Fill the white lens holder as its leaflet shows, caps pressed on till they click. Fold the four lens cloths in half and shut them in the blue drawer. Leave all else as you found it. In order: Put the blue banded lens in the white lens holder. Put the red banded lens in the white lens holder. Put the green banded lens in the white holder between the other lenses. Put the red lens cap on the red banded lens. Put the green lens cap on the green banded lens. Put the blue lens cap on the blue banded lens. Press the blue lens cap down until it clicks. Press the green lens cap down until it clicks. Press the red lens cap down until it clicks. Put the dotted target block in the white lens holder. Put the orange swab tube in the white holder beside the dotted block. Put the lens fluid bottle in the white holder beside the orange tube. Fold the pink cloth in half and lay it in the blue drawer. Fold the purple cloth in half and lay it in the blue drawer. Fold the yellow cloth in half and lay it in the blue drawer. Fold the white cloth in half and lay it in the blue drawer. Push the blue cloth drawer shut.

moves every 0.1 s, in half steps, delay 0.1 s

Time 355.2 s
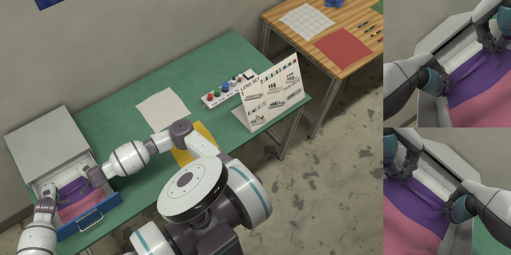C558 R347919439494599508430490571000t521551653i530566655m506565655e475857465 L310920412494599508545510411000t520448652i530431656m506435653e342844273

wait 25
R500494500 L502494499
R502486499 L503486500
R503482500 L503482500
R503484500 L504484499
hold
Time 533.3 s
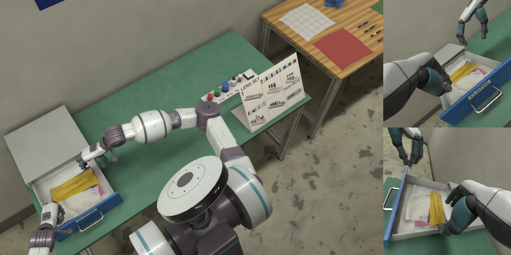C558 R367876437486599496401485492070t521513654i530603655m506603655e505847483 L337879375496597524534524409000t521450654i530433655m506435655e366812228

R565474535503516497500e562482519 L533510484518506503500t501486495i499510496m501505498
R569476537503516497500 L533510484517508505500t501494498i500505498m500501499
R571478537503516497500 L534512485515508503500t500499500i500502500m500499501
R573482539503516497500 L533514486515508503500i500501500
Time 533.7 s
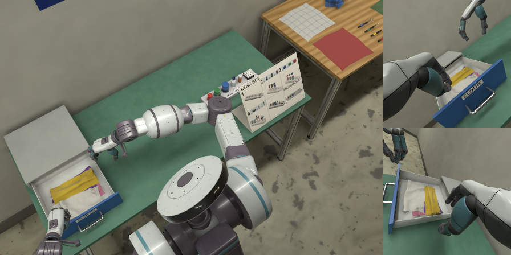C558 R381871445486599500401486503070t521513654i530603655m506603655e518844487 L344881372494593536528536411000t521448653i530434654m506438653e374811222

R573484539503516497500 L531514488517508505500t500499499
R574486538502516496500e573482511 L531516488517508505500i500501499
R574486538502516496500e574480509 L530518489517506505500
R574488538503516497500e573482505 L528520487515506503500i500502499
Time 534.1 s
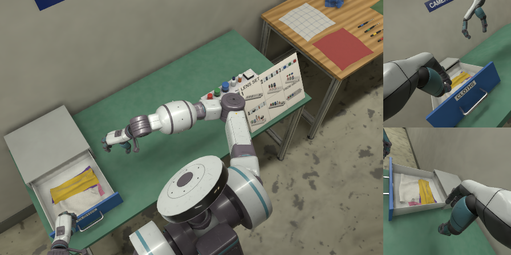C558 R397867454487599504402487515070t521513654i530603655m506603655e533842489 L351884370493588547522547415000t521449652i530434655m506437654e380813217

R574492538503514497500 L530522486515508503500
R574492538503514497500 L531524488517508505500
R573492536503514497500 L528528490517508505500
R573492533502512499500 L525530493517508505500t501497500
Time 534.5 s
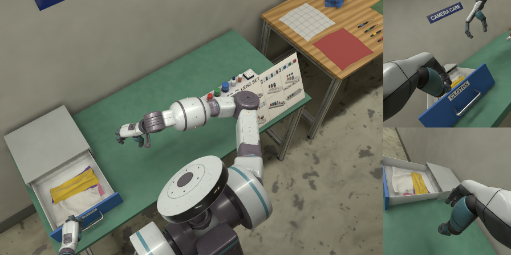C558 R413866462489599507404487525070t521513654i530603655m506603655e549839490 L357888368492581558516558420000t521449652i530434654m506437654e386820212

R575492535500512497500e578480491 L520534496514508504500
R576496534502512496500e579478490 L517536502513506503500
R576494534503512497500 L515540509511506501500
R575496532502512499500 L512546511510504502500
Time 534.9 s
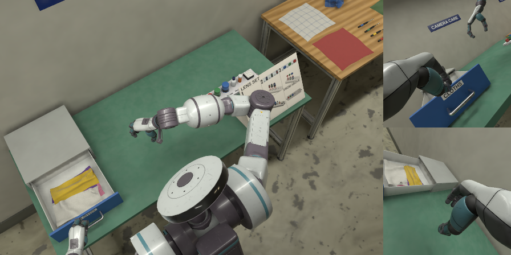C558 R428864469490599509406488533070t521513654i530603655m506603655e565836488 L361895368493575566511566426000t521448653i530433654m506437654e389827211

R569496529502512499500 L509548514507504502500
R560500523500510497500 L506544513506504501500
R542500517500506497500 L503532510504502502500e477508516
R524500511502504499500 L501522507e474492516
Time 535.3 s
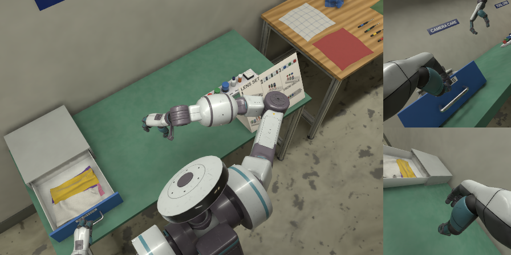C558 R442863474491599511409488540070t521513654i530603655m506603655e581834484 L363904371493571570508570429000t521448653i530433654m506437654e387836214

R511500507 Le482488509
R504502502 L498504501e494498505
hold
hold
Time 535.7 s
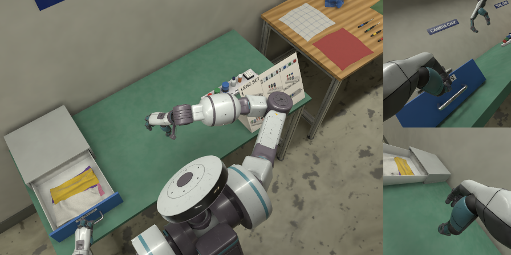C558 R444864476492599512410488541070t521513654i530603655m506603655e584833482 L363906371493571570508571430000t521448653i530433654m506437654e383835216

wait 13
Lt500498499
hold
hold
L497500505500502500500
L493502511
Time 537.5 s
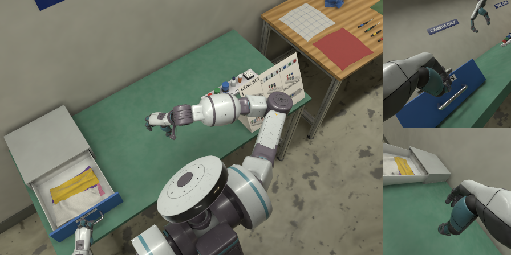C558 R444864475492599512410488541070t521513654i530603655m506603655e584833482 L363906371493571570508571430000t521448653i530434654m506437654e383835216

L490502516e475494517
L487500516e474490519
L487498518e471488521
L488500517e472488520
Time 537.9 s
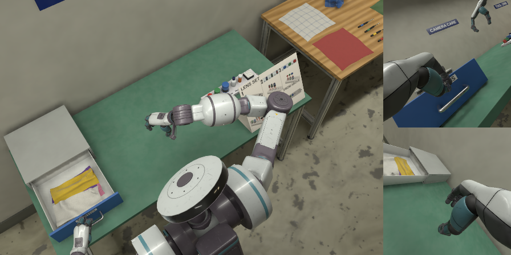C558 R444864475492599512410488541070t521513654i530603655m506603655e584833482 L360906374494571570507571430000t521448653i530434654m506437654e379833219

L488500517e472490523
L490500516e475490520
L488500517
L487498518m500499500
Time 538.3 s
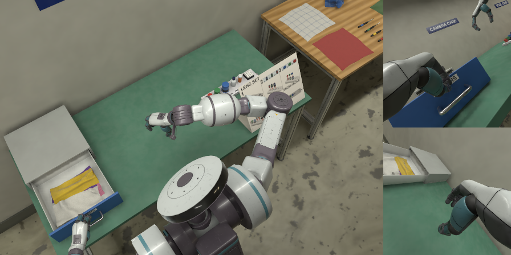C558 R444863475492599512410488541070t521513654i530603655m506603655e584833482 L358906378494571570507571430000t521449653i530434654m506438654e373831224

L485502520e472490525
L485502523e465482530
L482502525e464482535
L480500529e460480540
